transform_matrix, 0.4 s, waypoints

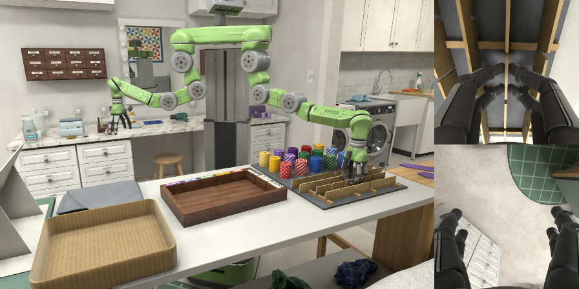R 180 -558 172, 0 0 -100, 100 2 0, 126, tips 18 -74 147, 18 74 147, -18 74 147, -18 -74 147. L 328 663 49, 0 -1 -100, 77 64 -1, 0, tips 18 7 146, 18 -8 146, -18 -8 146, -18 7 146. Base. Camera 1583 441 535, -92 -28 -27, -28 96 -1
right matrix: -0.015 1.000 -0.001 0.180 1.000 0.015 -0.001 -0.558 -0.001 -0.001 -1.000 0.172; gripper: 0.126; thumb: 0.018 -0.074 0.147; index: 0.018 0.074 0.147; middle: -0.018 0.074 0.147; ring: -0.018 -0.074 0.147
left matrix: -0.641 0.768 -0.001 0.328 0.768 0.641 -0.007 0.663 -0.005 -0.005 -1.000 0.049; gripper: 0.000; thumb: 0.018 0.007 0.146; index: 0.018 -0.008 0.146; middle: -0.018 -0.008 0.146; ring: -0.018 0.007 0.146
base: 0.000 0.000 0.000

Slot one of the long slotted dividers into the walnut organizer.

right matrix: -0.015 1.000 -0.001 0.180 1.000 0.015 -0.001 -0.558 -0.001 -0.001 -1.000 0.173
left matrix: -0.641 0.768 -0.001 0.329 0.768 0.641 -0.007 0.662 -0.005 -0.005 -1.000 0.088; thumb: 0.018 -0.010 0.137; index: 0.018 0.017 0.132; middle: -0.018 0.017 0.132; ring: -0.018 -0.017 0.132
